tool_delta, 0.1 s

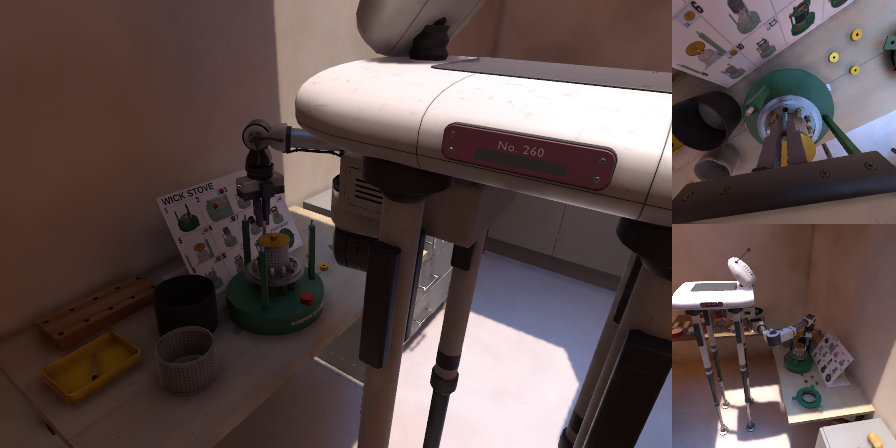R -174 497 1032, 1 100 -2, 81 0 58, 9. Base. Camera 725, 1 44 90, 100 -3 0

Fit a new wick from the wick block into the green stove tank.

R501500517500500500499 B500500500
